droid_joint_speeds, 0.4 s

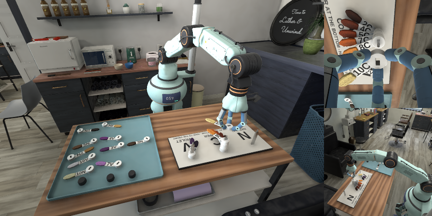R joints -8 54 46 -1 75 39, 666 89 158, 0 0 -100, 86 -51 0, 24, tips 0 -20 145, 17 10 146, -17 10 145. Torso joints 309. Base. Camera 1097 -277 567, -83 16 -53, 21 98 -3

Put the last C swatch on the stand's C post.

[0.00, 0.06, 0.05, 0.00, -0.11, -0.04, 0.94, 0.000, 0.000, 0.000, 0.000, 0.000, 0.000, 0.000, 0.000, 0.000, 0.000, 0.000, 0.000, 0.000]
